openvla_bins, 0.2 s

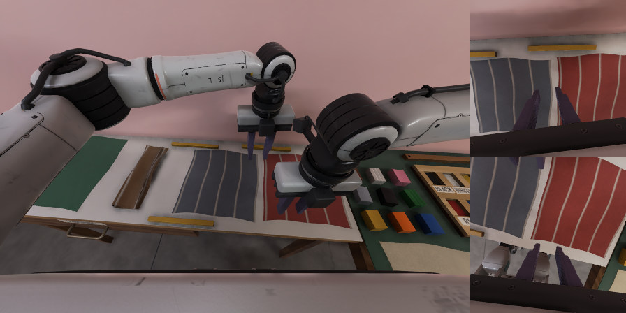R 137 127 385, 0 62 79, 100 -2 2, 36. L 71 -6 489, 0 61 79, 100 -2 2, 36. Base. Head 0 52. Camera 1274, 0 -61 -79

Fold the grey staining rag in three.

116 131 137 128 130 131 79 128 129 139 128 130 131 79 128 128 128 128 128
